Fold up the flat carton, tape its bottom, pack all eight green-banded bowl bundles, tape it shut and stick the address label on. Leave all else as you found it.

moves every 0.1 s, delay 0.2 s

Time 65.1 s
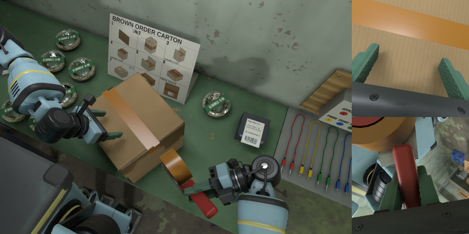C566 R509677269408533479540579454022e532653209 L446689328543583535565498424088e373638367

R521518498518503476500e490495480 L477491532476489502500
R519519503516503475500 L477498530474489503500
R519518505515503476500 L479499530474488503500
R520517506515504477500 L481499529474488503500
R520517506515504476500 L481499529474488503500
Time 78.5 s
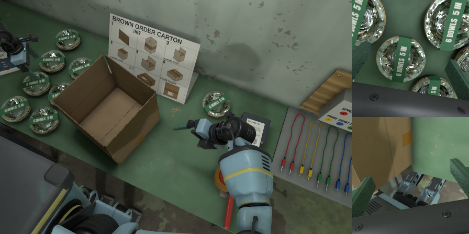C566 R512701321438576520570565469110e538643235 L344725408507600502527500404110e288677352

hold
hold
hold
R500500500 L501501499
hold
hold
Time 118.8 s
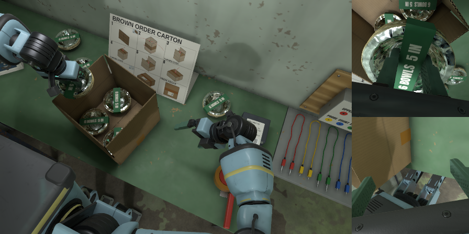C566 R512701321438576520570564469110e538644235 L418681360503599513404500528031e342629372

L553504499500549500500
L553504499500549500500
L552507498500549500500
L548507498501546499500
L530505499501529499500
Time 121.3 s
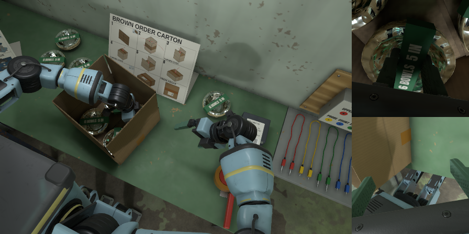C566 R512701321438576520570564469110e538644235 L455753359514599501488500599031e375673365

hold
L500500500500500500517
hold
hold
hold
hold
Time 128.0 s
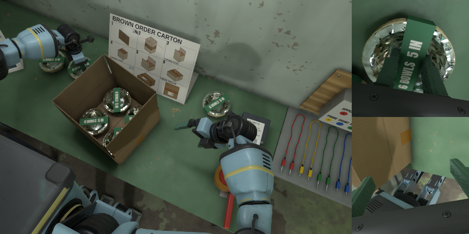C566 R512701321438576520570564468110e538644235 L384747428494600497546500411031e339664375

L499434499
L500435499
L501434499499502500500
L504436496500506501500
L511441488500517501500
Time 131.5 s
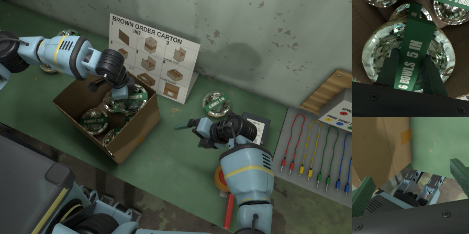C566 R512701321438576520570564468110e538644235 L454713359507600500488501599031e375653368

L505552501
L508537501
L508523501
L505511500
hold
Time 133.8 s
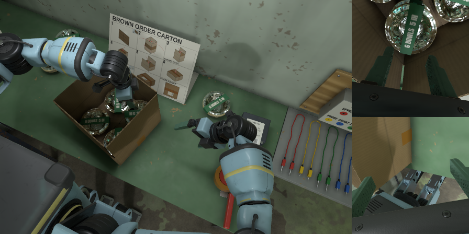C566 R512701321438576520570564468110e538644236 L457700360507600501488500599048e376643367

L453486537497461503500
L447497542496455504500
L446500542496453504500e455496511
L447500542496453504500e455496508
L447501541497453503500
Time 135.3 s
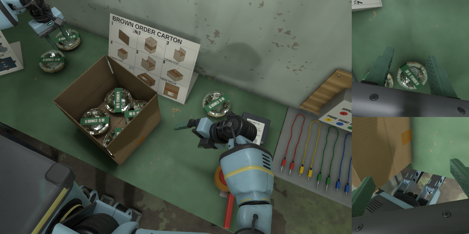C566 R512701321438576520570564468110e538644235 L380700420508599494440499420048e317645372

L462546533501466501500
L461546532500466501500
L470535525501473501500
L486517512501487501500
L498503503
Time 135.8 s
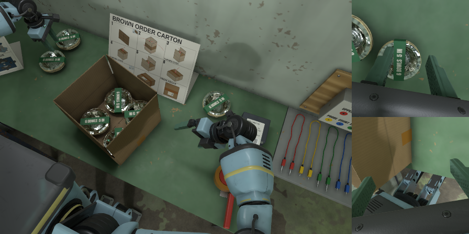C566 R512701321438576520570564468110e538644235 L358724436507600499500499400048e316656372

hold
hold
hold
L490516501500500503504
L479532501500501507500
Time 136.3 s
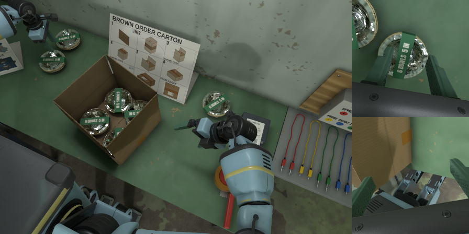C566 R512701321438576520570564468110e538644235 L356726438507600500506500400048e316656372

L475539501499501509500
L478536502500501508500
L485534501500501505500
L492533500500501503500
L497531500
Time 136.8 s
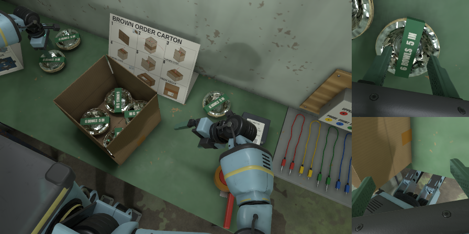C566 R512701321438576520570564468110e538644235 L346742439495600499504500400052e320664372

L499528500
L500516500
L501505500
hold
hold
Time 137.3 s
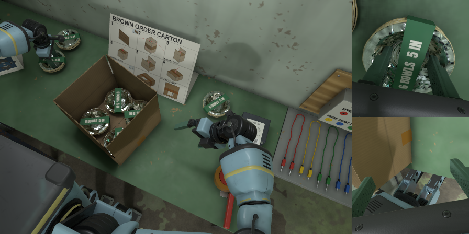C566 R512701321438576520570564468110e538644235 L345755438493600499504499400052e324671372

L500500500500500500474
hold
hold
hold
hold
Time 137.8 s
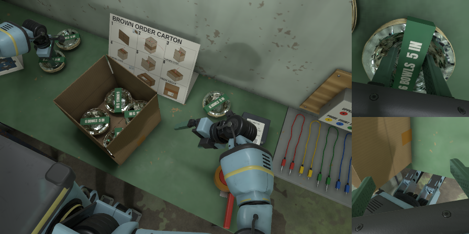C566 R512701321438576520570564468110e538644235 L345755438493600499504500400031e324671372

hold
L500496500
L499473500
L499448500e480467501
L499435500
L500434499
L500436499
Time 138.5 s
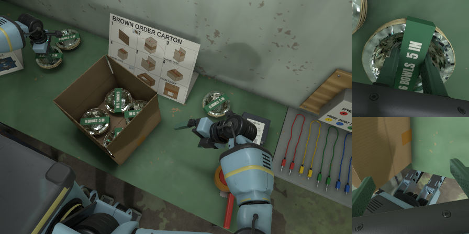C566 R511700321438576520570564469110e538644235 L345740439493600500504500400031e317659372

L500435500
L501435499
L504436496500502500500
L514441489500507501500
L525449481500513501500
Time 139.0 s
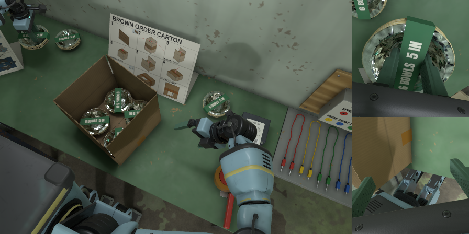C566 R511701321438576520570564468110e538644236 L345705438494600500504500400031e312644371

L538463472500519501500e502480498
L546477467499523500500e505485499
L550486463499525500500
L552490462499526500500
L552493462500526500500
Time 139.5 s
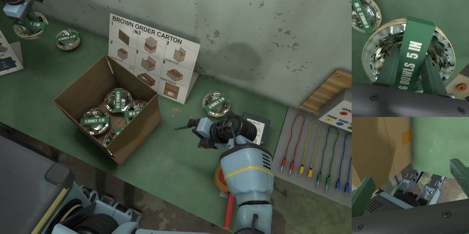C566 R512701321438576520570564468110e538644236 L363685426493600502472500404031e314635370

L552495462500526500500
L552496462499526500500
L553498461499527500500e529493504
L553499462500527499500e532493503
L552500462500526499500e535495502
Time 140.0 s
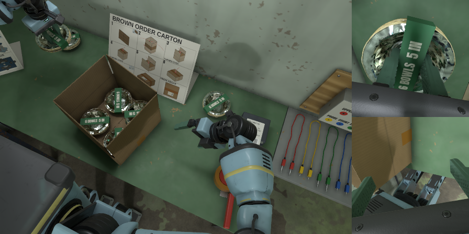C566 R511701321438576520570564468110e538644236 L392681405494600505430499428031e326632372

L552502461500526500500
L552506462500526500500
L553508462500526500500
L549508464500524500500
L530505477500515500500
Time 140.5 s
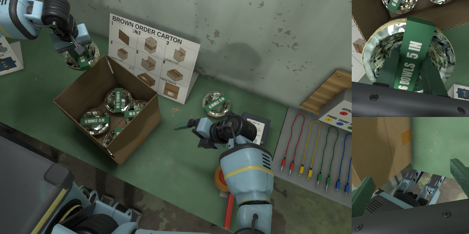C566 R512701321438576519570564468110e538644236 L420682385498600507405500470031e348631373

L510501493500506499500
L500499501
hold
L500500500
hold
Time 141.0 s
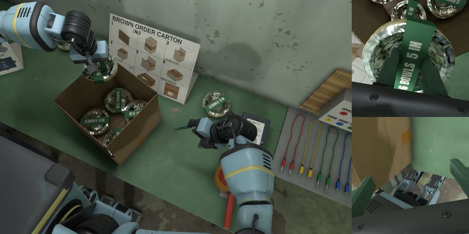C566 R511701321438576520570564469110e538644236 L431684378500600507401500489031e354632372

hold
L500500500
hold
hold
hold
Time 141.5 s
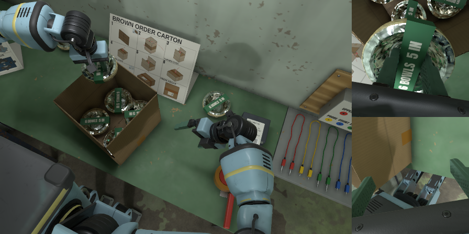C566 R511701321438576520570564468110e538644236 L431684377500600507401500489031e355632372

L503526499
L506553499500501500500
L504566499e506530505
L502563501500501500500
L500564500
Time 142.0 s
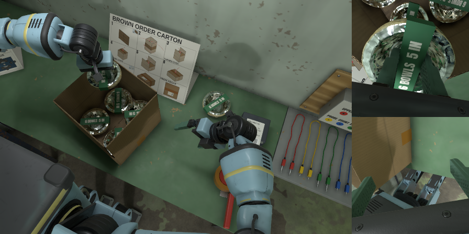C566 R512701321438576520570564468110e538644236 L433702377499600507401500489031e356641373

L500562500500500499500
L500559502
L500553504
L500538507
L500523508
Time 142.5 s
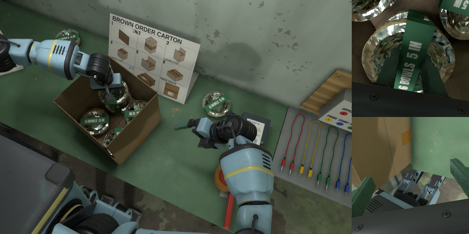C566 R512701321438576520570564469110e538644235 L432732378499600507401500490031e358655374

L500511505
hold
hold
hold
hold
hold
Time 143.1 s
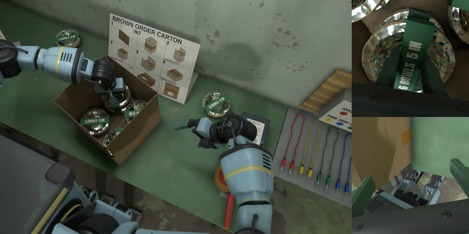C566 R512701321438576520570564468110e538644235 L432741380500600507401500490031e360662373

hold
hold
L499500501500500500517
hold
L500500500
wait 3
L500485500
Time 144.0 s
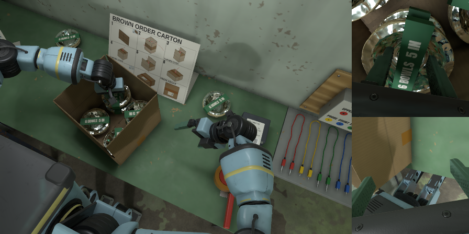C566 R512701321438576520570564468110e538644235 L432741380500600507401500490048e359662373

L500458500
L499438500
L499433499e494462501
L499434499e496462499
L500433501
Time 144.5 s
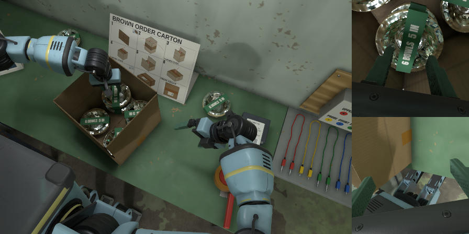C566 R511701321438576520570564468110e538644236 L432719380500600507401501490048e357650374

L494441505499496500500
L484448514498489500500
L471464526496479499500
L459484537494470498500
L453497543493466497500
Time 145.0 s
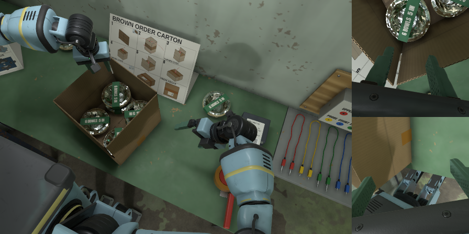C566 R512701321438576520570565469110e538644236 L426689386500600504404501474048e350635373

L452501545494465497500
L452502545496464497500
L453504544497464498500e468503498
L453507544498465497500e471503497
L454512544498466496500
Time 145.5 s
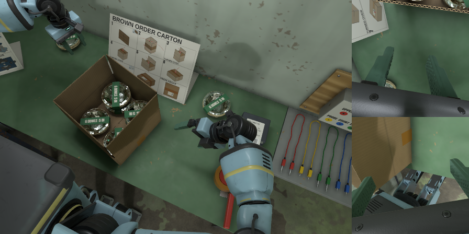C566 R512701321438576520570564469110e538644236 L400689409506600496440500420048e330638374

L456521543499467495500
L460533540499470494500
L465541536500473493500
L469547533500475492500
L471549531500477491500
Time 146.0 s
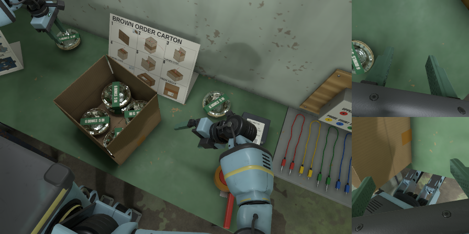C566 R512701321438576520570564468110e538644236 L377703431517599500495501400048e318646372

L471550531501477491500
L478539524501482493500
L489519512
L499504503501498499500
hold
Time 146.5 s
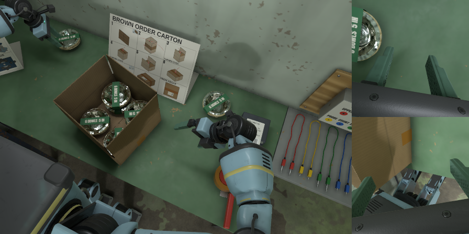C566 R511701321438576520570564468110e538644236 L364724443528596507529499404048e315658371

hold
B504502500
B514507500
B529514500
B541520499
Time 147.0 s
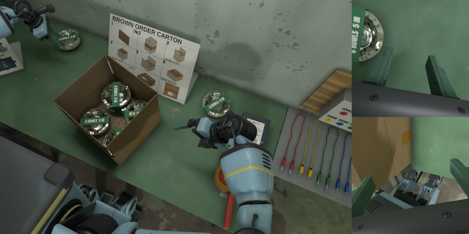C566 R511701323438576520570565469110e538644238 L364723445528596509529500404048e314658374

B547523499
B546522500
B538518500
B525512500
hold
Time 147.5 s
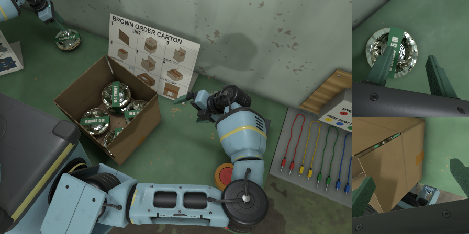C566 R511701350438576519570564468110e537644263 L363725472528596508529500404048e314658399

hold
hold
hold
hold
hold
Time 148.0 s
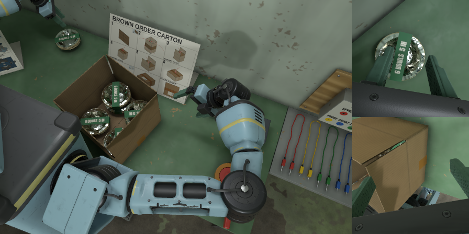C566 R511701350438576520570565469110e537644265 L363723473528596509529500404048e314658401

hold
L500498499
hold
hold
L493519501498500506504
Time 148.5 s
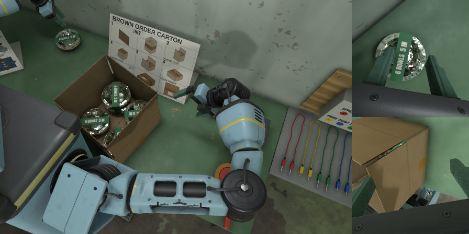C566 R511701351438576520570564468110e537644265 L363724473528596508529500404048e314658401

L486536501497500512500
L485543501496500513500
L487540502497500512500
L491537501498500508500
L495533501499500505500
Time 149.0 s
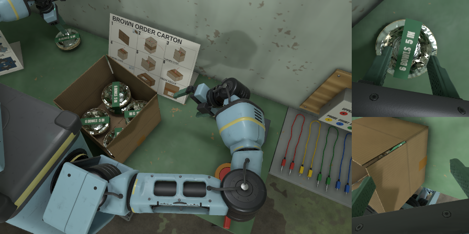C566 R511701351438576520570564468110e537644266 L357740474511599503529500404052e324665403

L497530501
L500527500
L500517500
hold
L500500501
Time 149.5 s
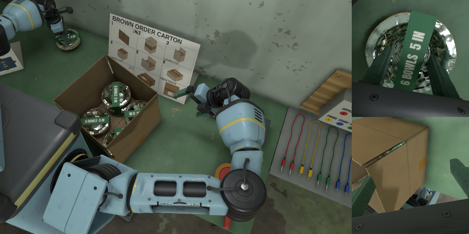C566 R511701351438576520570564468110e537644265 L356755474507600502529500404052e335674402

hold
hold
L500500500500500500474
hold
hold
hold
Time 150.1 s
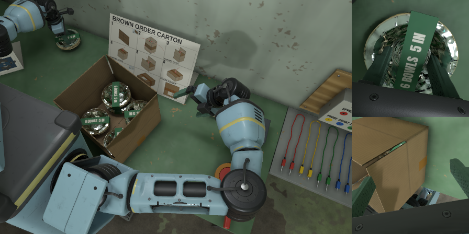C566 R511701351438576520570564468110e537644265 L356755474507600502529500404052e335674402

hold
hold
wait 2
L500496500
L500476500
L500454500
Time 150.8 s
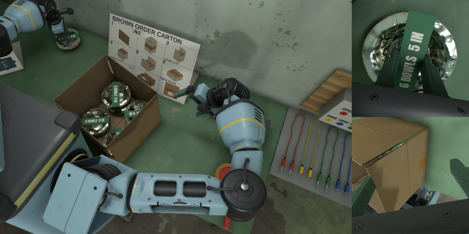C566 R511701351438576520570564468110e537644266 L356755474507600502529500404031e335673402

L499439499
L500435498
L500431499
L500430500
L501431497
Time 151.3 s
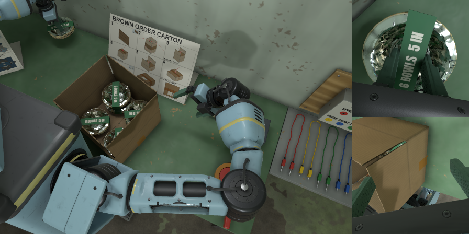C566 R510701351438576520570564468110e537644265 L356727474507600503529500404031e321656404

L503432493500501500500
L508438481e487468495
L516450465499502501500
L523465451499503501500
L527481442499503500500
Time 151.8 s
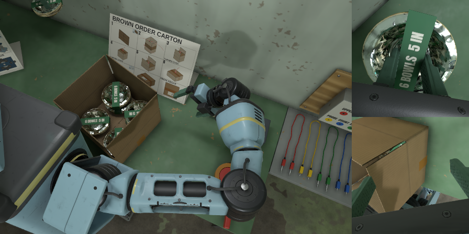C566 R511701351438576520570564468110e537643266 L359692469507600503528501404031e314640401

L529490438
L529493437499502500500
L530494437499503500500e493493496
L530495437499503500500e499492498
L530497436499503500500e505492501
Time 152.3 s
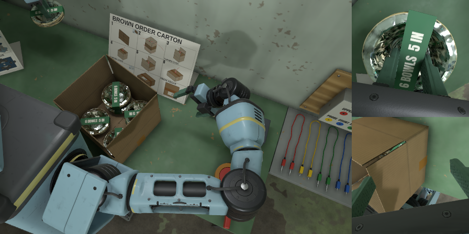C566 R510701351438576520570564468110e537643266 L374683438506600503523501403031e305636397

L531498436499503499500e511492503
L531500436499503500500e517492505
L531498437499503500500e523489506
L531500436499503500500e530488507
L530503436498503499500e536489507
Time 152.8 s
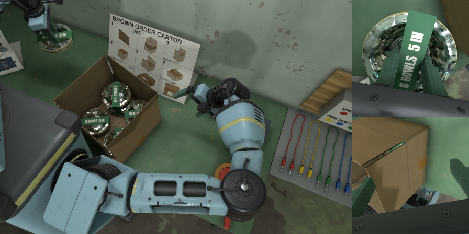C566 R511700351438576520570564469110e537643265 L390680404506600503518501402031e312630398

L531503436499503499500e542488506
L531506437499503500500e550487504
L531507437499503500500e557487500
L530509437499503500500e561488496
L522507452
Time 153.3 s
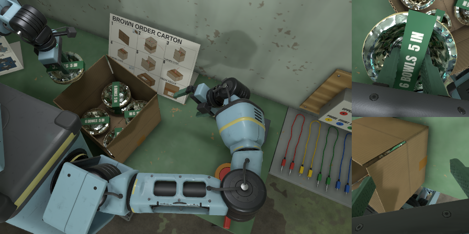C566 R510701351438576520570564468110e537643266 L406682371506600502513501401031e336623401

L511503477499501499500
hold
hold
hold
hold
